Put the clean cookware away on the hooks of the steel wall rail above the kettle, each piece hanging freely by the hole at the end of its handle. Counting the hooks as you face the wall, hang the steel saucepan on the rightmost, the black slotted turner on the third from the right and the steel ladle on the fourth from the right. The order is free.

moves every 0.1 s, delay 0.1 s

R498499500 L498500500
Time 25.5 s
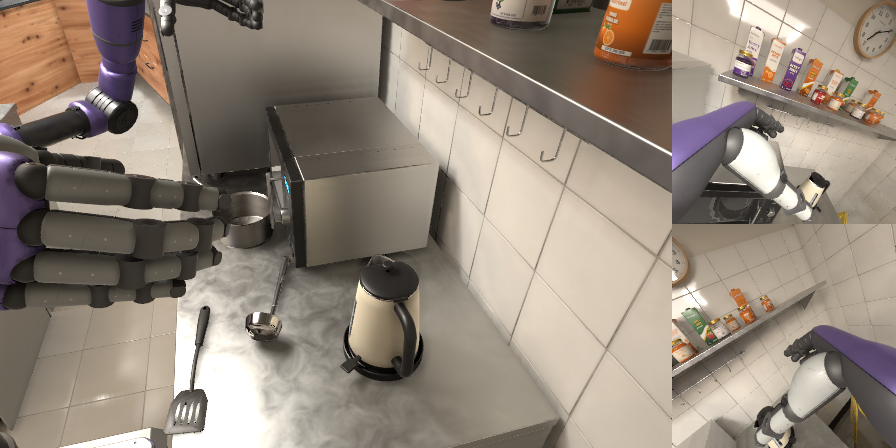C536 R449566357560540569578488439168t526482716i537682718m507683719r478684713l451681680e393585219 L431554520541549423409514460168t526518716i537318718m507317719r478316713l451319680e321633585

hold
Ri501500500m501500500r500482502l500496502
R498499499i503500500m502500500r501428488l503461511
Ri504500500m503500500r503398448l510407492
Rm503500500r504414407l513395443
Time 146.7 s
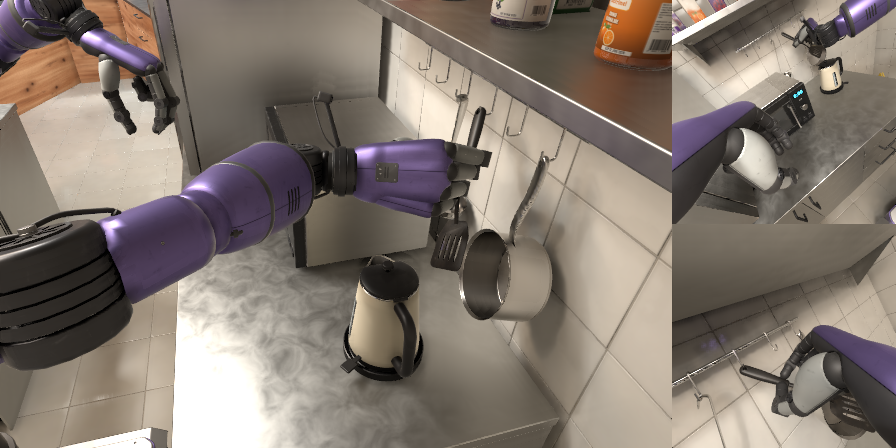C536 R565604447579526556562470427000t528562696i531598698m512579610r483575598l461573589e426577329 L374621527504598483400504495046t526454718i541382720m511382720r483429616l463432604e235596595

R498507507510502500500e495520529
R497508510513503501500e494524535
R496508511514505501500e492529541
R496507511514505501500e491531541
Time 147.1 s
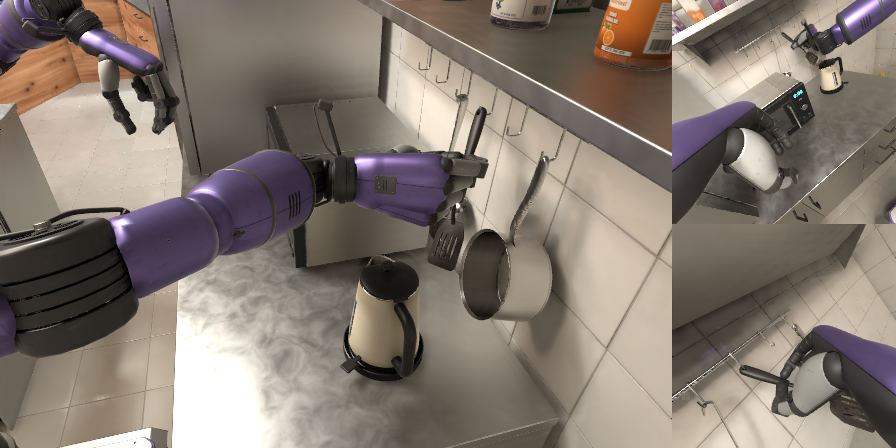C536 R566607451580515558560483422000t529562696i531598698m512579610r483575598l461573589e425580334 L374621527504598483400504495046t526454718i541382720m511382720r483429616l463432604e235596595

R496506511514504501500e490530540
R497504510513503500500e488527538
R497504510512503500500
R498503509512503500500
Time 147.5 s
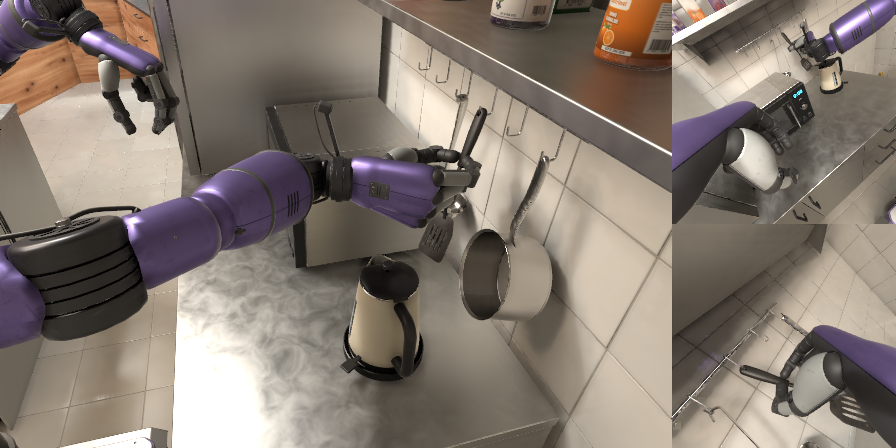C536 R566609456583503556556501417000t528563696i531598698m512579610r483575598l461573589e422587345 L374621527504598483400504495046t526454718i541382720m511382720r483429616l463432604e235595595

R499504508510502499500
R501504506508501497500
R501503505508501496500
R501503504508501496500
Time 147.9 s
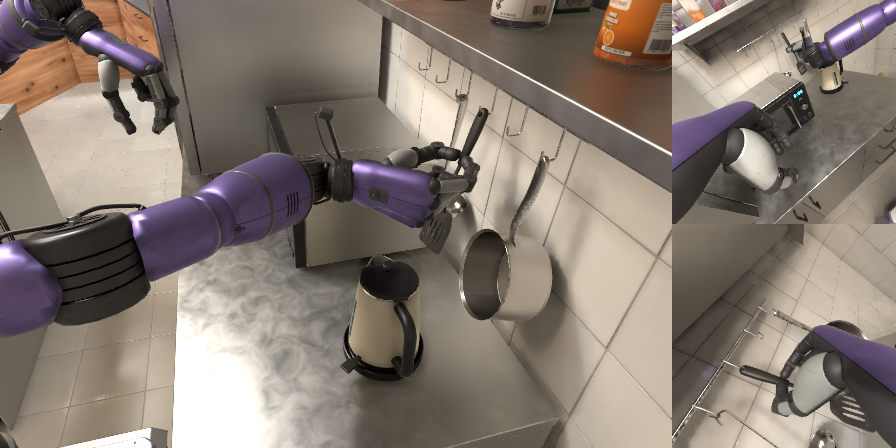C536 R567610460584491553554512417000t529562696i531598698m512579610r483575598l461573589e418593355 L374621527504598483400504495046t526454718i541382720m511382720r483429616l463432604e235595595

R498501502
hold
R496497497
hold
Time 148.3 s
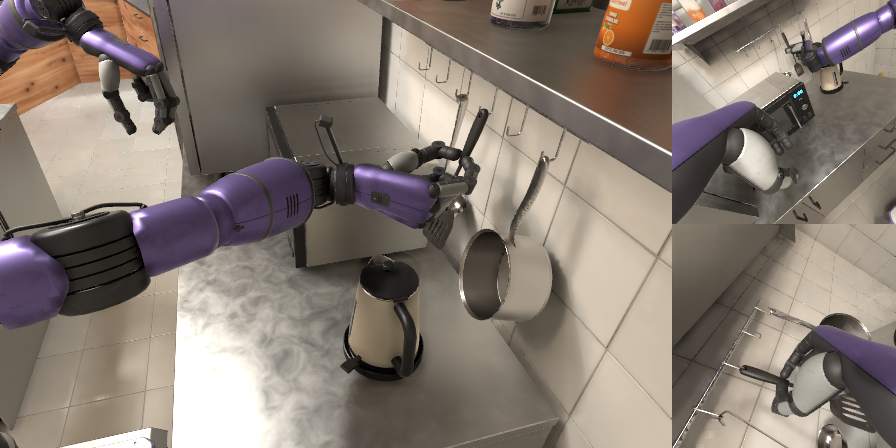C536 R568611461584485552554515417000t529562696i531598698m512579610r483575598l461573589e415596362 L374621527504598483400504496046t526454718i541382720m511382720r483429616l463432604e235595595

R497499499500500500500t505514493i502491496
Rt502505498i501497499
Rt500499500i500501500l500500501
R497498497t499498500i499502500l500500501
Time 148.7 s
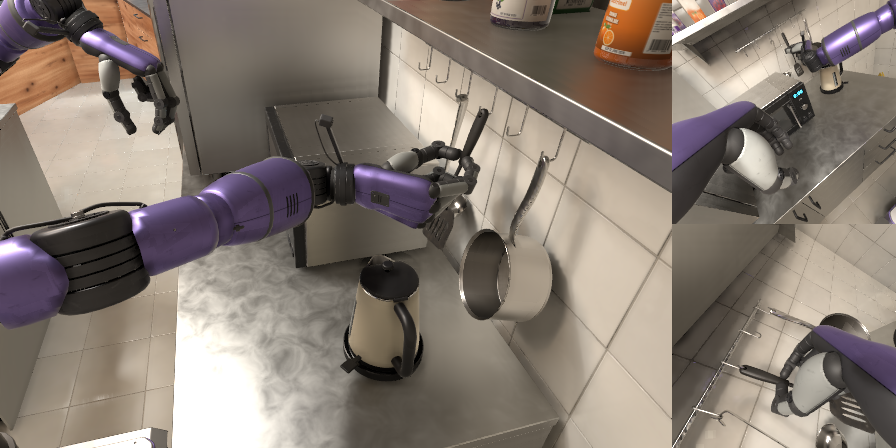C536 R568611461584485552554515417000t529562696i532599698m512579610r483575598l461573589e415596362 L374621527504598483400504495046t526454718i541382720m511382720r483429616l463432604e235595595

Rt500496500i499503500l501500500
Rt500495500i499505500m500500501r500499501l501500500
Rt500488501i498513500m500498509r500500505l500499503
Ri498513500m500497513r500499507l501496509
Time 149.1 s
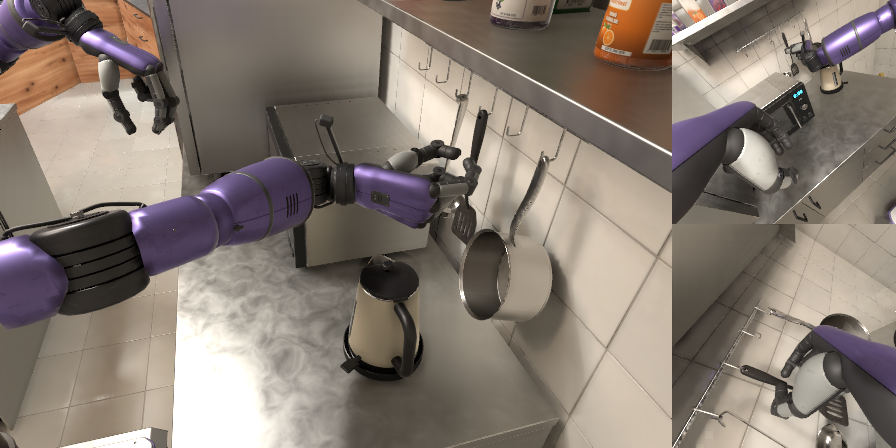C536 R568611461584485552554515417005t529559696i531602698m512579610r483575598l461573589e415596362 L374621527504598483400504495046t526454718i541382720m511382720r483429616l463432604e235595595

Rt500493500m499497513r500494509l501498506
Rm499500510r500496510l502496506
Rm499501506r499500506l502498505
Rm500501504r500501506l502498505
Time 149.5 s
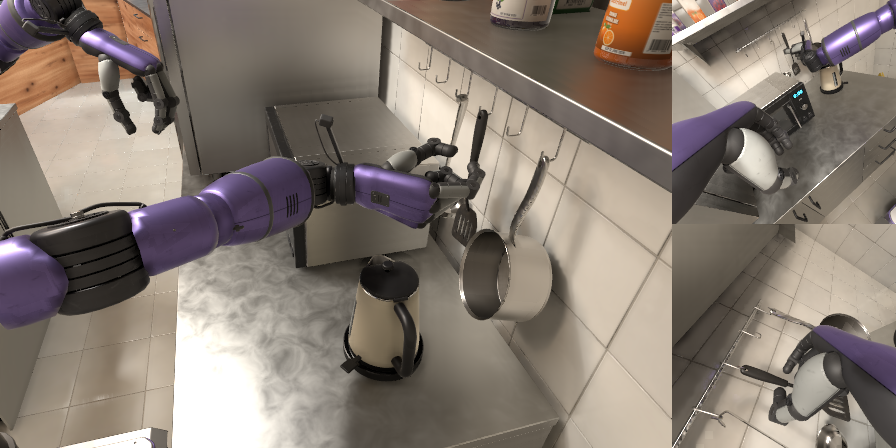C536 R568611461584485552554515417021t529549696i529615698m511576627r483570610l462568598e415596362 L374621527504598483400504495046t526454718i541382720m511382720r483429616l463432604e235595595

Rl501500503
Rr500499503l500500503
Rm500500501l500501502
Rl500501502
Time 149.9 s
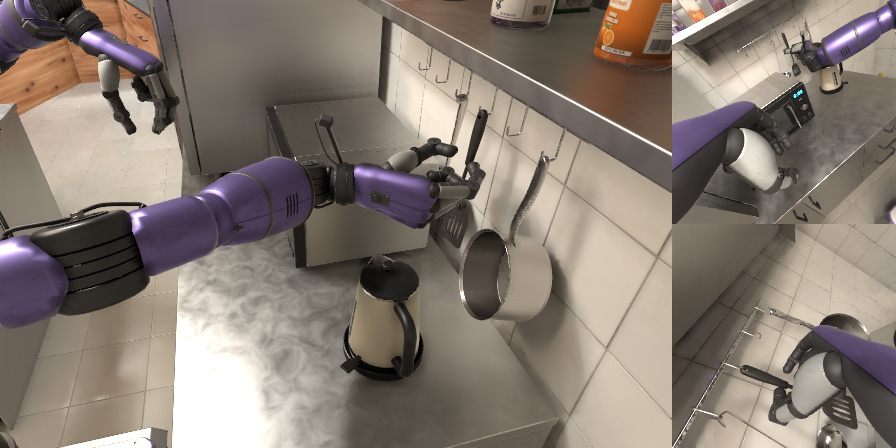C536 R568611461584485552554515417021t529549696i529616698m511576629r483571615l463567603e415596362 L374621527504598483400504495046t526454718i541382720m511382720r483429616l463432604e235595595

R495498497
R487497495
R479497491
R476496489500499500500
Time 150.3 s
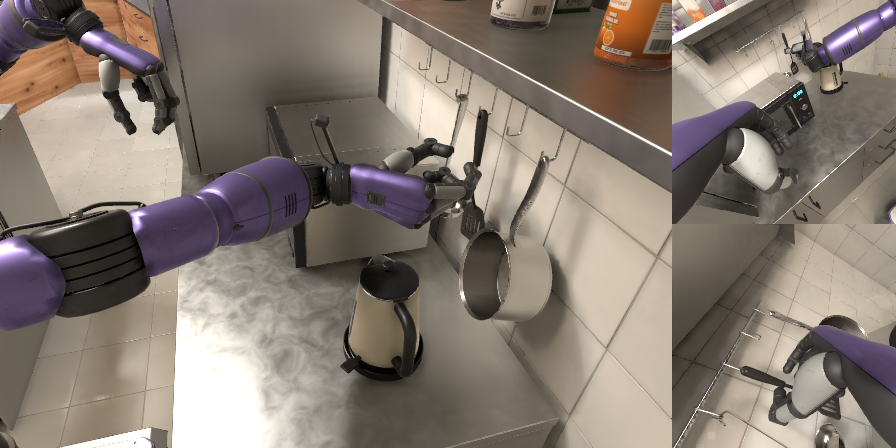C536 R564611460584485552553515417021t529549696i529616698m511576629r483571615l462568604e416594359 L374621528504598483400504496046t526454718i541382720m511382720r483429616l463432604e235595595

R474496488499499501500
R471494485497499502500
R467492483496498502500e507481475
R464491479494497503500e506475473
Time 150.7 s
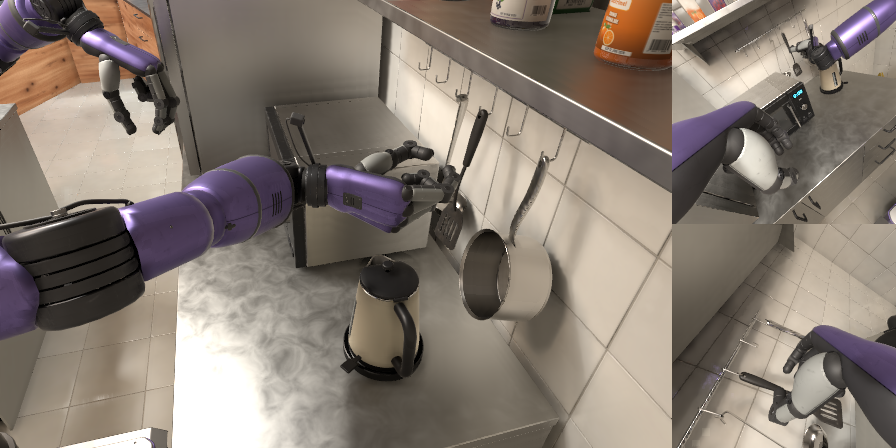C536 R554610455584489553554514417021t529549696i529616698m511576629r483571615l462568604e422584345 L374621527504598483400504496046t526454718i541382720m511382720r483429616l463432604e235595595

R462491476493498504500
R462493474493498505500
R463495474493498504500
R464496473493498504500
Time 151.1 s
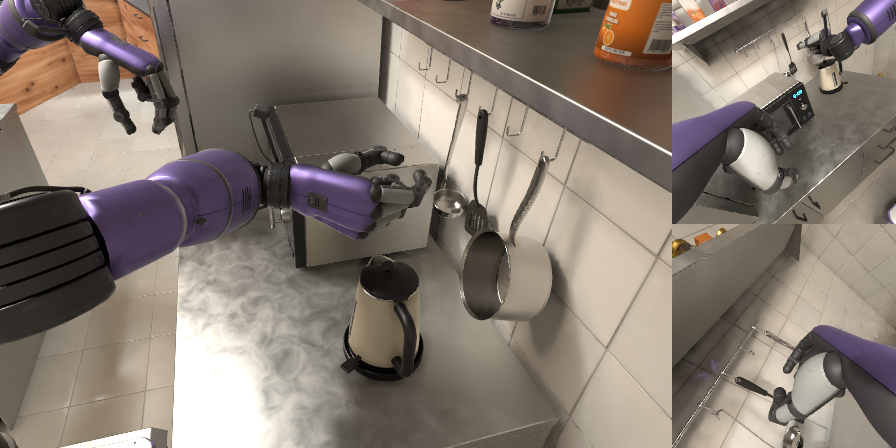C536 R535607443582501557556509418021t529549696i529616698m511576629r483571615l462568604e424568328 L374621527504598483400503496046t526454718i541382720m511382720r483429616l463432604e235595595

R464497472494498504500
R464498472494499503500e498485475
R464498473494499503500
R468498477495499503500
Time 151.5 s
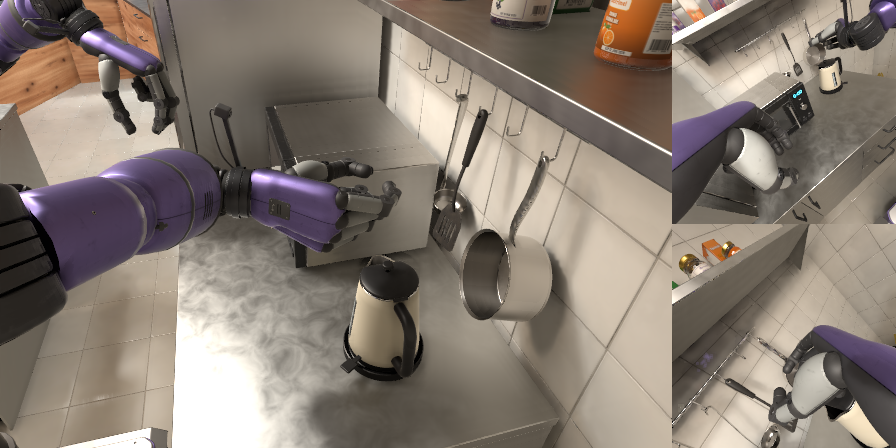C536 R519607431580512559558504419021t529549696i529616698m511576629r483571615l462568604e423557312 L374621527504598483400503496046t526454718i541382720m511382720r483429616l463432604e235595595

R474498481496499503500
R479500484496499503500
R482499487497500502500
R489499493498500501500
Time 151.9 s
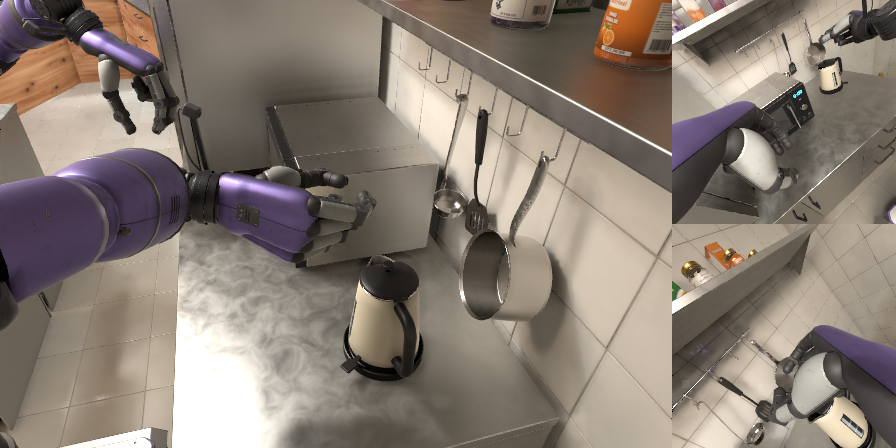C536 R508607423578519559560502420021t529549696i529616698m511576629r483571615l462568604e421551302 L374621527504598483400504496046t526454718i541382720m511382720r483429616l463432604e235596595

R496499498
hold
hold
hold
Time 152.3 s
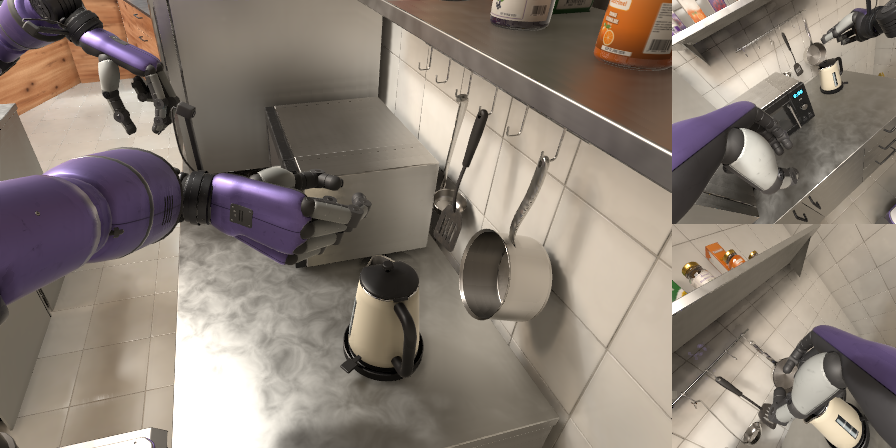C536 R506607422578520559560501420021t529549696i529616698m511576629r483571615l462568604e421549300 L374621527504598483400504495046t526454718i541382720m511382720r483429616l463432604e235596595

hold
hold
hold
hold
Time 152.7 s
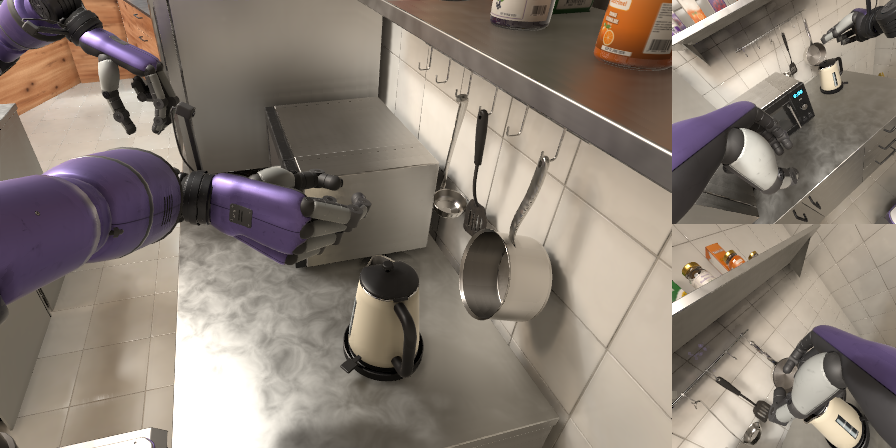C536 R506607422578520559560501420021t529549696i529616698m511576629r483571615l462568604e421549300 L374621527504598483400504495046t526454718i541382720m511382720r483429616l463432604e235596595

hold
hold
hold
hold
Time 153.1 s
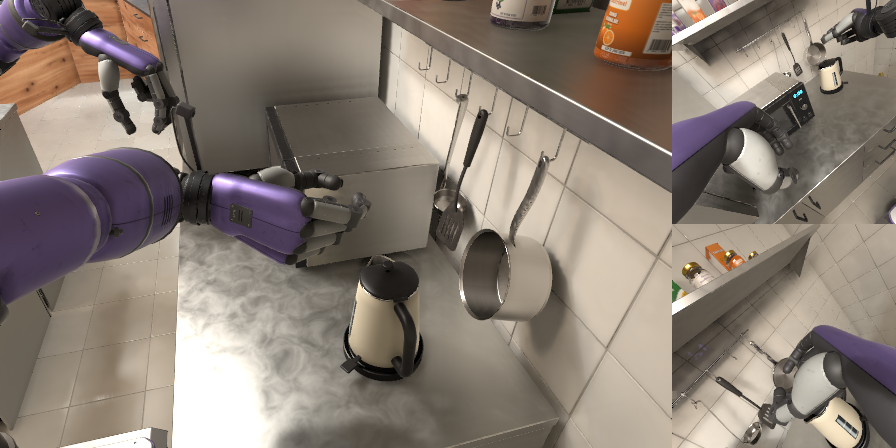C536 R506607422578520559560501420021t529549696i529616698m511576629r483571615l462568604e421549300 L374621527504598483400504495046t526454718i541382720m511382720r483429616l463432604e235596595

hold
hold
hold
hold
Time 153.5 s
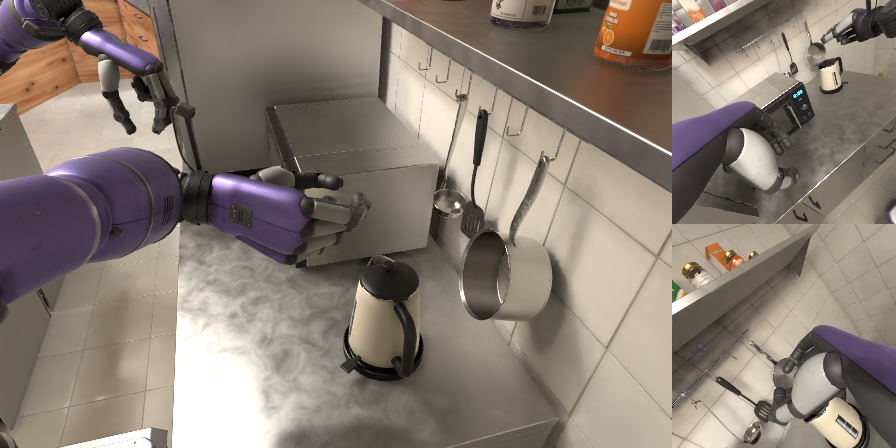C536 R506607422578520559560501420021t529549696i529616698m511576629r483571615l462568604e421549300 L374621527504598483400504495046t526454718i541382720m511382720r483429616l463432604e235596595

hold
hold
hold
hold
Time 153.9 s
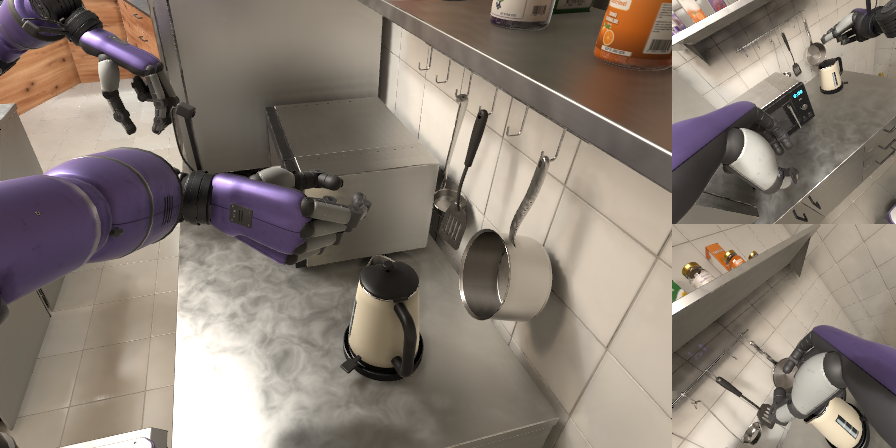C536 R506607422578520559560501420021t529549696i529616698m511576629r483571615l462568604e421549300 L374621527504598483400504495046t526454718i541382720m511382720r483429616l463432604e235596595

hold
hold
hold
hold
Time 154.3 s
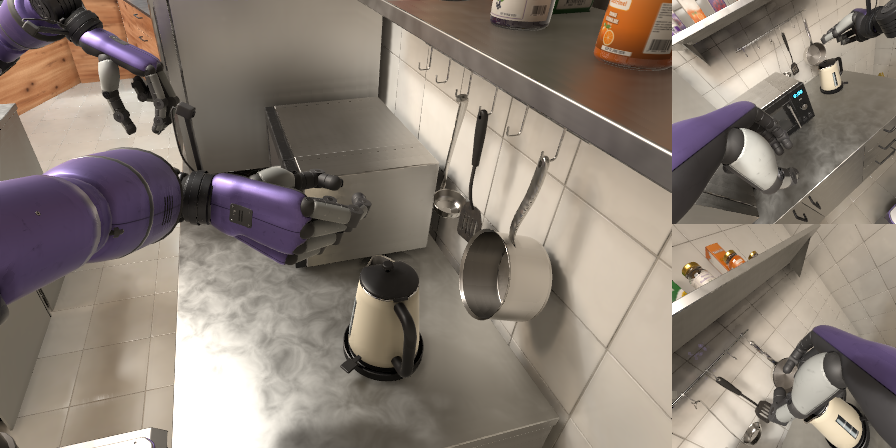C536 R506607422578520559560501420021t529549696i529616698m511576629r483571615l462568604e421549300 L374621527504598483400504495046t526454718i541382720m511382720r483429616l463432604e235596595

hold
hold
hold
hold
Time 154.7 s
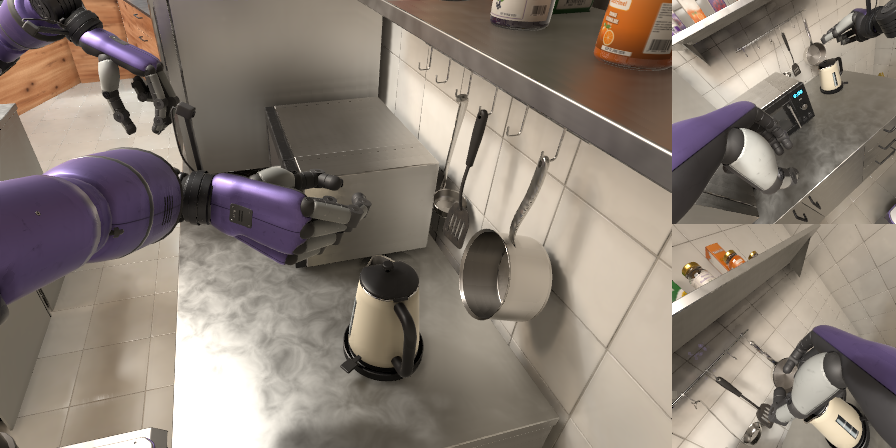C536 R506607422578520559560501420021t529549696i529616698m511576629r483571615l462568604e421549300 L374621527504598483400504495046t526454718i541382720m511382720r483429616l463432604e235596595

hold
hold
hold
hold
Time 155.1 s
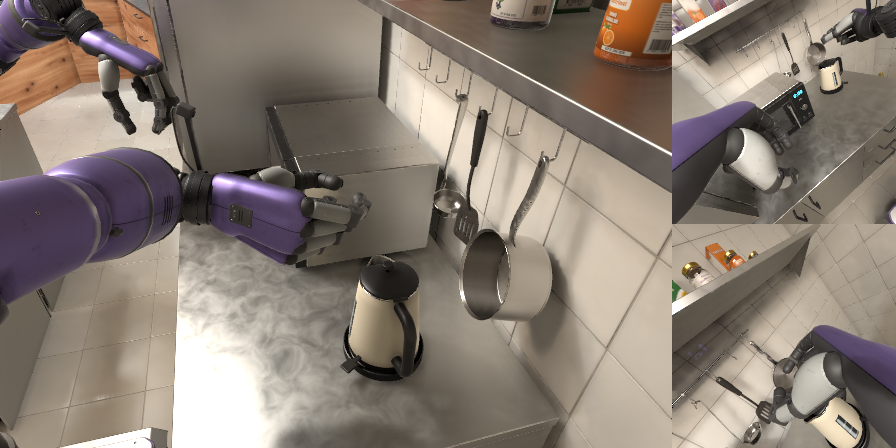C536 R506607422578520559560501420021t529549696i529616698m511576629r483571615l462568604e421549300 L374621527504598483400504495046t526454718i541382720m511382720r483429616l463432604e235596595

hold
hold
hold
hold
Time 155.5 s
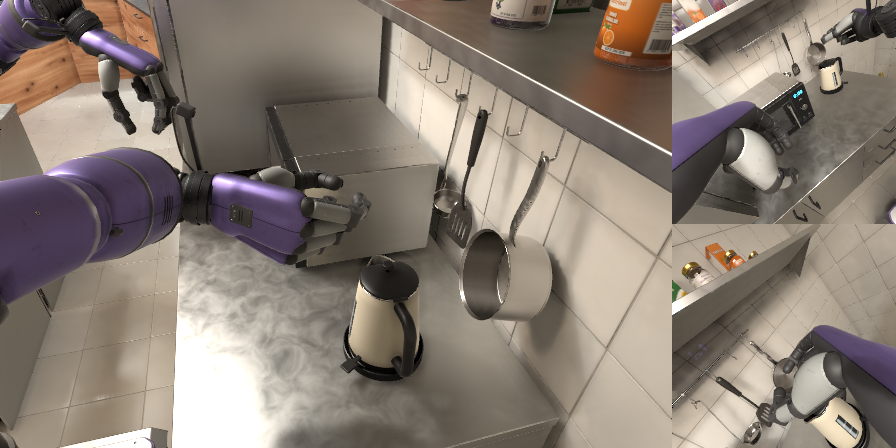C536 R506607422578520559560501420021t529549696i529616698m511576629r483571615l462568604e421549300 L374621527504598483400504495046t526454718i541382720m511382720r483429616l463432604e235596595

hold
hold
hold
hold
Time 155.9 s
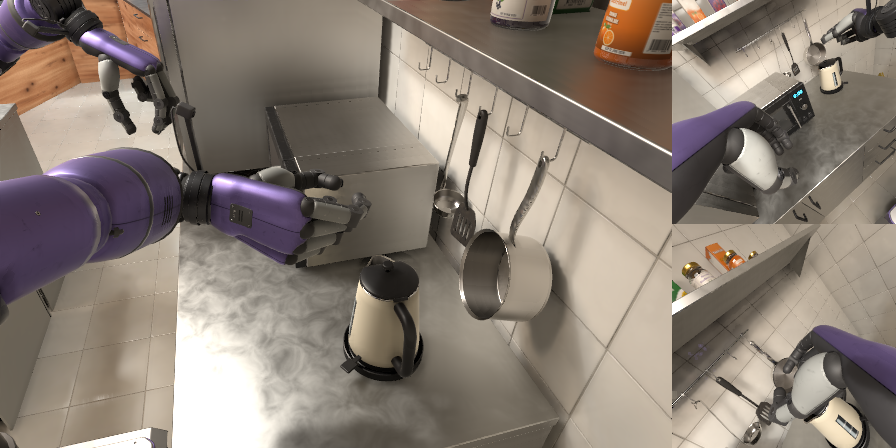C536 R506607422578520559560501420021t529549696i529616698m511576629r483571615l462568604e421549300 L374621527504598483400504495046t526454718i541382720m511382720r483429616l463432604e235596595

hold
hold
hold
hold
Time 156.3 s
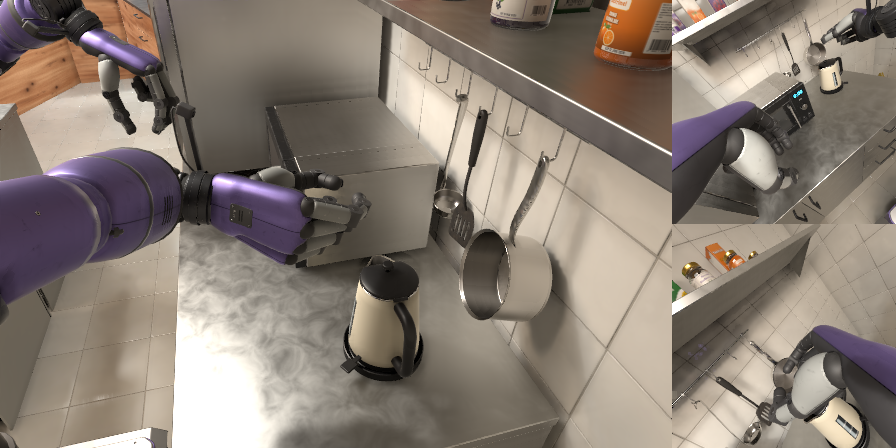C536 R506607422578520559560501420021t529549696i529616698m511576629r483571615l462568604e421549300 L374621527504598483400504495046t526454718i541382720m511382720r483429616l463432604e235596595

hold
hold
hold
hold
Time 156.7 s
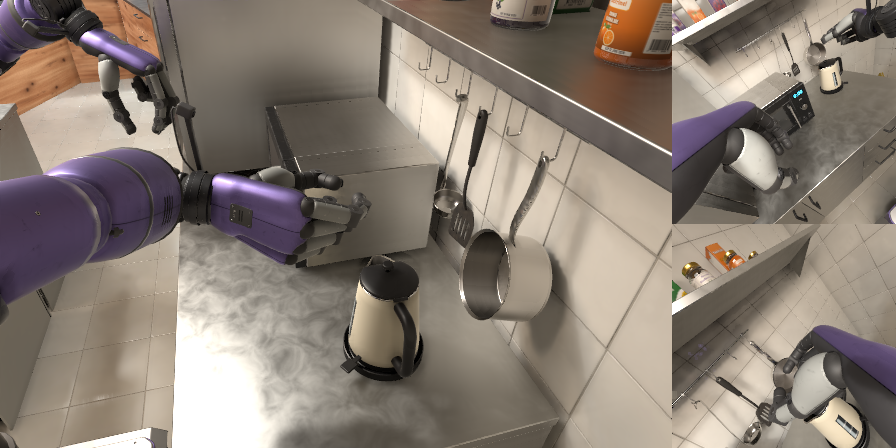C536 R506607422578520559560501420021t529549696i529616698m511576629r483571615l462568604e421549300 L374621527504598483400504495046t526454718i541382720m511382720r483429616l463432604e235596595

hold
hold
hold
hold
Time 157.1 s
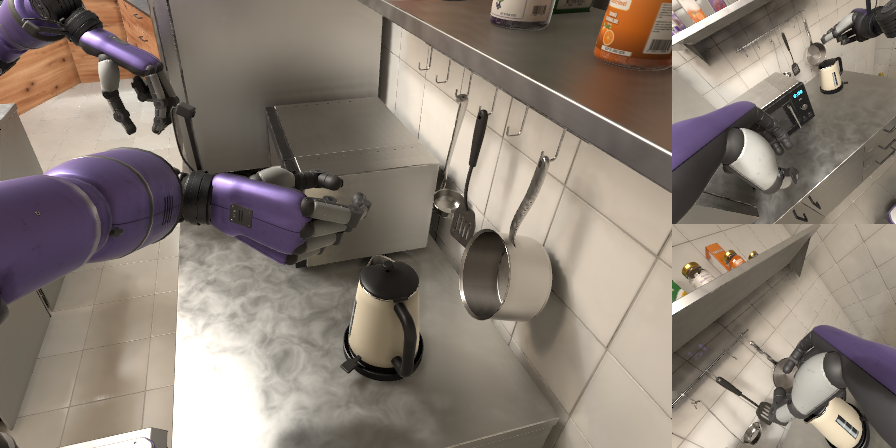C536 R506607422578520559560501420021t529549696i529616698m511576629r483571615l462568604e421549300 L374621527504598483400504495046t526454718i541382720m511382720r483429616l463432604e235596595

hold
hold
hold
hold
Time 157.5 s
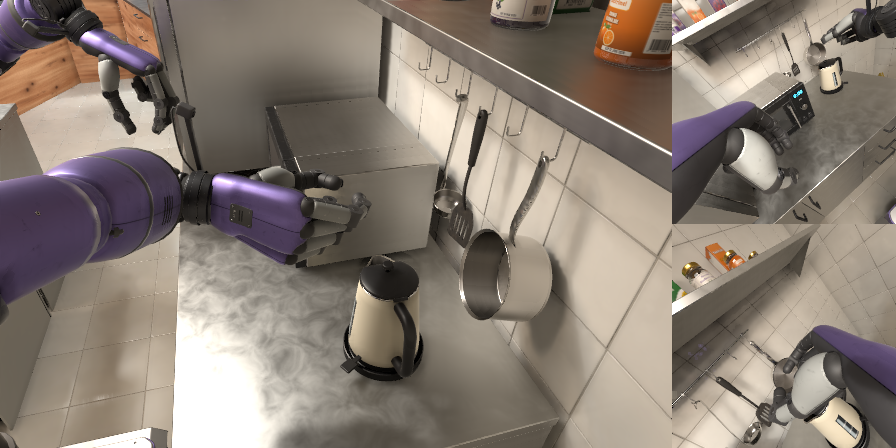C536 R506607422578520559560501420021t529549696i529616698m511576629r483571615l462568604e421549300 L374621527504598483400504495046t526454718i541382720m511382720r483429616l463432604e235596595

hold
hold
hold
hold
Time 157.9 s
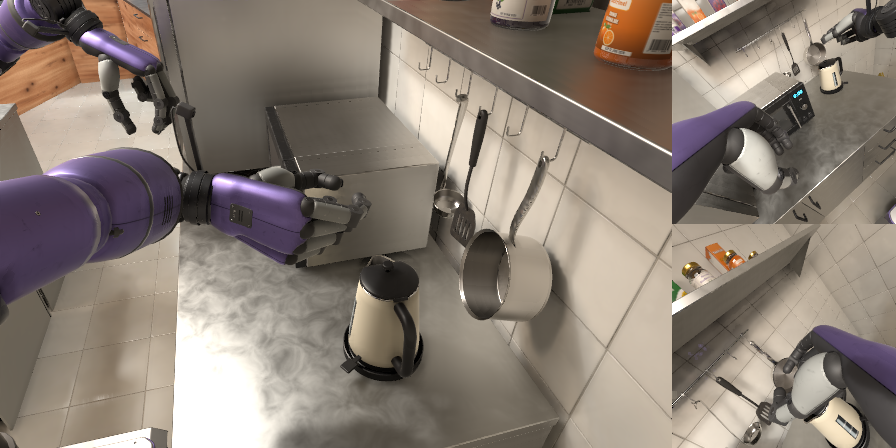C536 R506607422578520559560501420021t529549696i529616698m511576629r483571615l462568604e421549300 L374621527504598483400504495046t526454718i541382720m511382720r483429616l463432604e235596595

hold
hold
hold
hold
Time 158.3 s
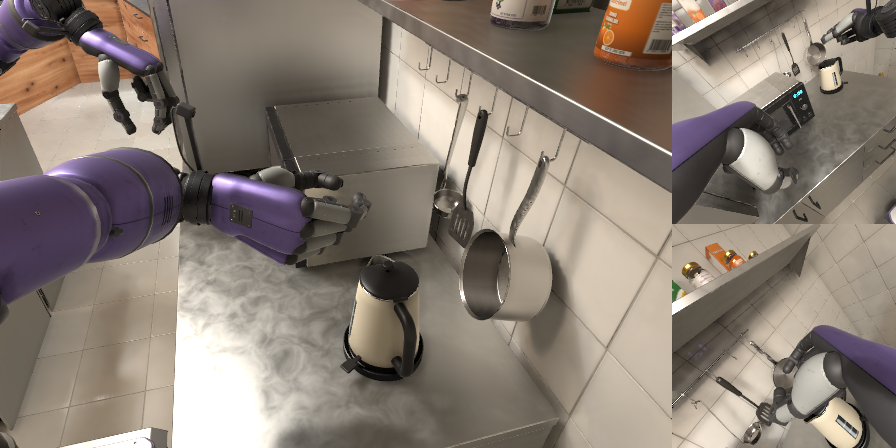C536 R506607422578520559560501420021t529549696i529616698m511576629r483571615l462568604e421549300 L374621527504598483400504495046t526454718i541382720m511382720r483429616l463432604e235596595

hold
hold
hold
hold
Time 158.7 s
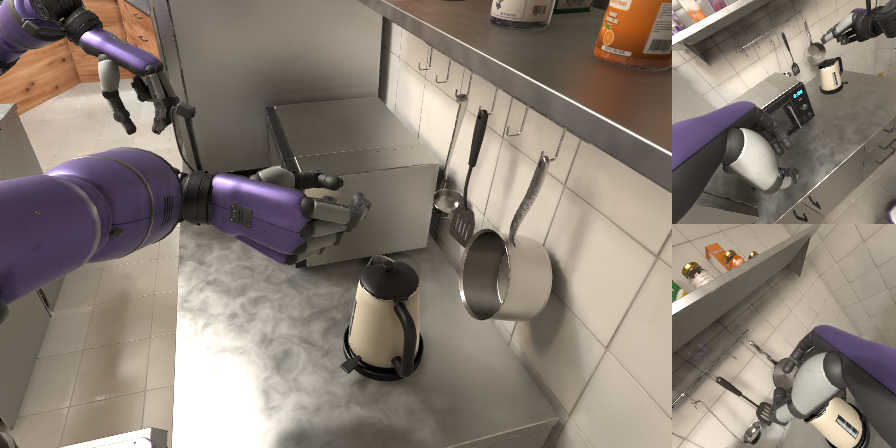C536 R506607422578520559560501420021t529549696i529616698m511576629r483571615l462568604e421549300 L374621527504598483400504495046t526454718i541382720m511382720r483429616l463432604e235596595

hold
hold
hold
hold
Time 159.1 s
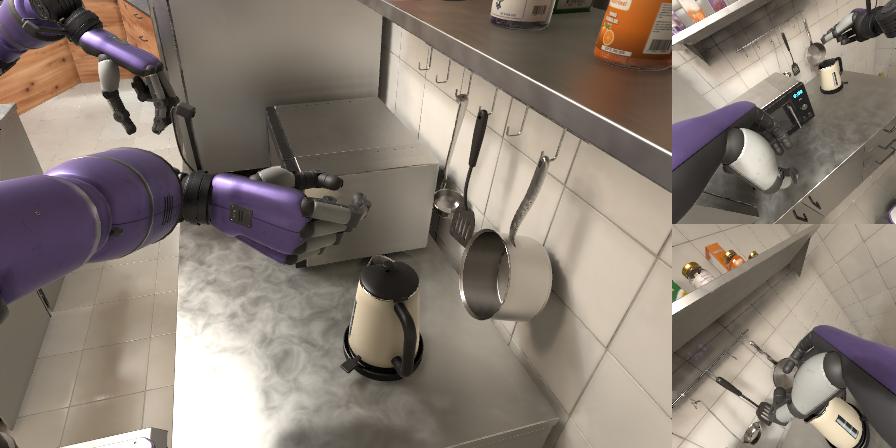C536 R506607422578520559560501420021t529549696i529616698m511576629r483571615l462568604e421549300 L374621527504598483400504495046t526454718i541382720m511382720r483429616l463432604e235596595

hold
hold
hold
hold
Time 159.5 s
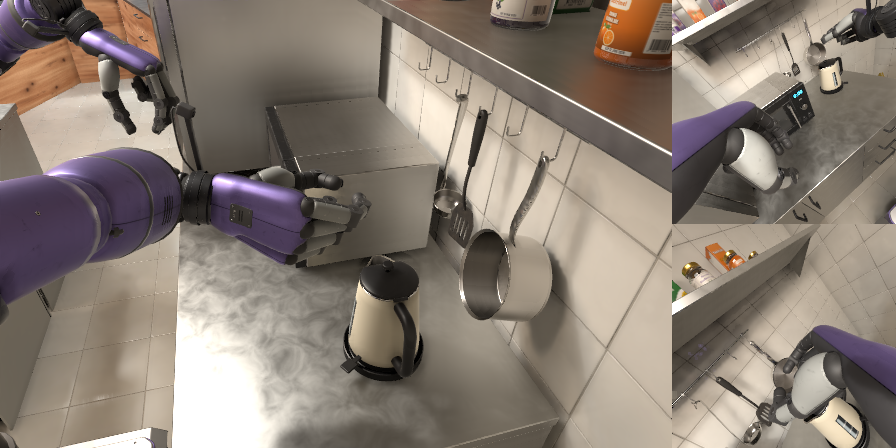C536 R506607422578520559560501420021t529549696i529616698m511576629r483571615l462568604e421549300 L374621527504598483400504495046t526454718i541382720m511382720r483429616l463432604e235596595

hold
hold
hold
hold
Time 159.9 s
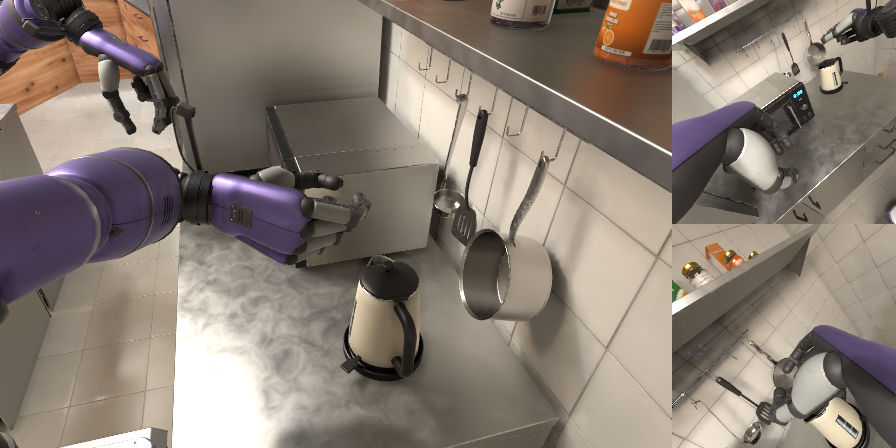C536 R506607422578520559560501420021t529549696i529616698m511576629r483571615l462568604e421549300 L374621527504598483400504495046t526454718i541382720m511382720r483429616l463432604e235596595

hold
hold
hold
hold
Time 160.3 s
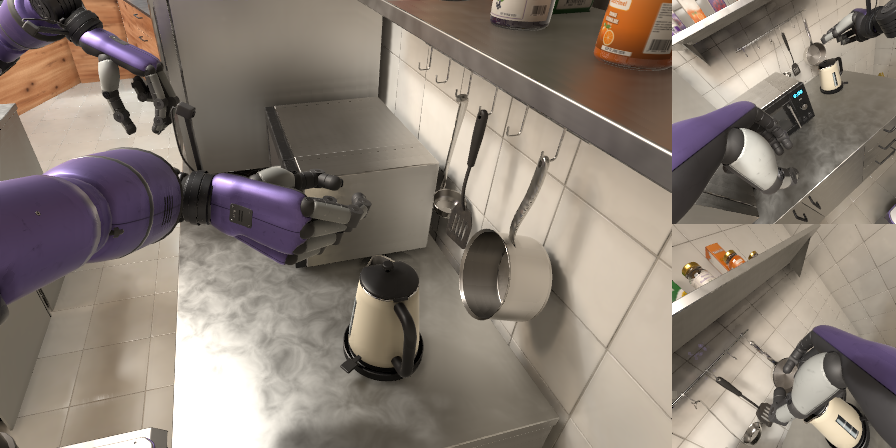C536 R506607422578520559560501420021t529549696i529616698m511576629r483571615l462568604e421549300 L374621527504598483400504495046t526454718i541382720m511382720r483429616l463432604e235596595

hold
hold
hold
hold
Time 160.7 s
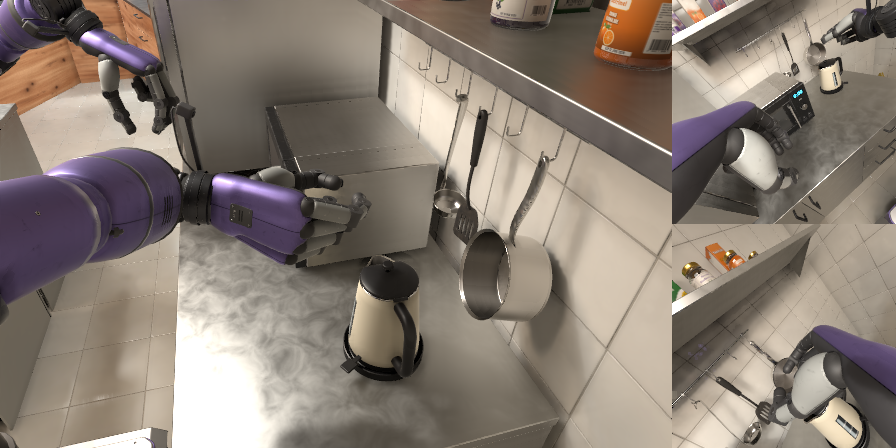C536 R506607422578520559560501420021t529549696i529616698m511576629r483571615l462568604e421549300 L374621527504598483400504495046t526454718i541382720m511382720r483429616l463432604e235596595

hold
hold
hold
hold
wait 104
done
